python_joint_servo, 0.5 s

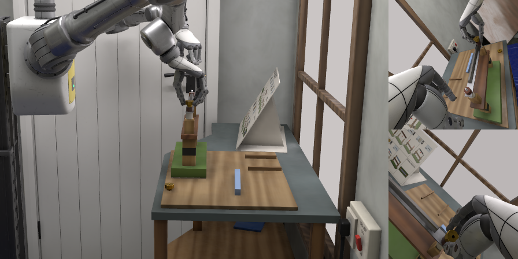R joints 114 60 -100 130 -111 67 -81, 488 -107 255, -1 1 -100, 100 4 -1, 19, tips 16 33 134, 25 67 136, 7 69 135, -11 63 131. L joints 65 81 -46 133 97 -60 10, 524 201 306, 0 0 -100, -50 87 0, 20, tips 14 -26 134, 16 -76 135, 7 -47 80, -11 -43 71. Torso joints 717. Camera 232 -1849 609, 15 96 -25, 99 -15 1
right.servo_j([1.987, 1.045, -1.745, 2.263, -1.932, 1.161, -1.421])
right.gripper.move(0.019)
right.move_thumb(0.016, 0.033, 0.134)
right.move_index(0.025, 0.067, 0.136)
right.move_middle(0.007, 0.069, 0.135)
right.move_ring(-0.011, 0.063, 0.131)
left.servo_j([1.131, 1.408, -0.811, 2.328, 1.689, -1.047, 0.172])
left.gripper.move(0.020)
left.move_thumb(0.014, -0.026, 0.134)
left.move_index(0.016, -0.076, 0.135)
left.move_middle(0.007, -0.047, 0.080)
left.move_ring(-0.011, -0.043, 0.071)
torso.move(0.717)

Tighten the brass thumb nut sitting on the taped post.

right.servo_j([1.997, 0.735, -1.765, 1.977, -1.534, 1.667, -0.533])
right.gripper.move(0.005)
right.move_thumb(0.019, 0.064, 0.122)
right.move_index(0.022, 0.049, 0.129)
right.move_middle(0.006, 0.059, 0.131)
left.servo_j([1.131, 1.409, -0.811, 2.330, 1.689, -1.046, 0.174])
left.move_thumb(0.015, -0.026, 0.134)
